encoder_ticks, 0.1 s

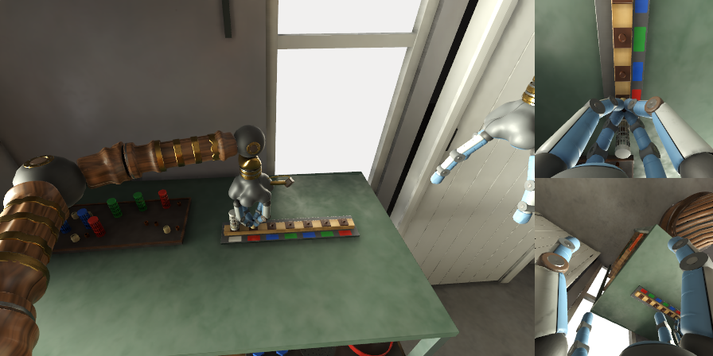R joints 70 104 -75 101 107 -101 -56, 627 -441 313, 0 0 -100, 0 100 0, 195, tips 0 -110 179, 109 0 179, 0 109 179, -109 0 179. L joints 36 86 -91 100 86 -89 119, 688 110 66, 0 0 -100, -58 -82 0, 7, tips 0 13 179, 12 0 180, 0 -14 179, -14 0 180. Torso joints 261. Base. Camera 123 7 669, 79 8 -61, 10 -99 0
2844,3231,1189,3192,3261,897,1412,195,0,-110,179,109,0,179,0,109,179,-109,0,179,2453,3027,1012,3185,3025,1031,3402,7,0,13,179,12,0,180,0,-14,179,-14,0,180,261,0,0,2048

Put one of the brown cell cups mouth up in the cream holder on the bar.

2844,3231,1189,3192,3261,897,1411,195,0,-110,179,109,0,179,0,109,179,-109,0,179,2453,3026,1011,3184,3023,1032,3402,0,0,5,174,-2,1,172,0,-4,174,1,1,171,261,0,0,2048
